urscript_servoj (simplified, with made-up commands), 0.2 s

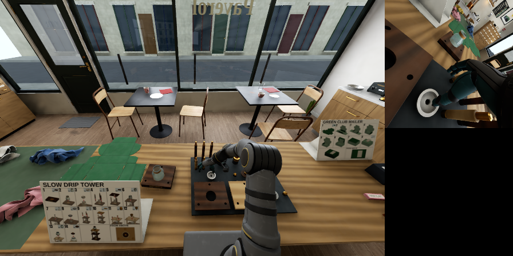R joints 12 43 8 97 45 48 -120, 491 65 875, 0 0 -100, 17 99 0, 72, tips 13 -3 105, 20 82 105, 5 81 105. Torso joints 589. Base. Head -1 38. Camera 26 158 1575, 79 -1 -61, -1 -100 0
servoj([0.2141, 0.7556, 0.1410, 1.6948, 0.7882, 0.8299, -2.1012])
rq_move(28)
set_thumb([0.013, -0.003, 0.105])
set_index([0.020, 0.082, 0.105])
set_middle([0.005, 0.081, 0.105])
set_torso([0.589])
set_base([0.000, 0.000, 0.0000])
set_head([-0.0115, 0.6605])

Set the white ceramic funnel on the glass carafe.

servoj([0.2720, 0.8136, 0.1262, 1.6617, 0.7748, 0.8506, -2.1637])
set_index([0.020, 0.081, 0.105])
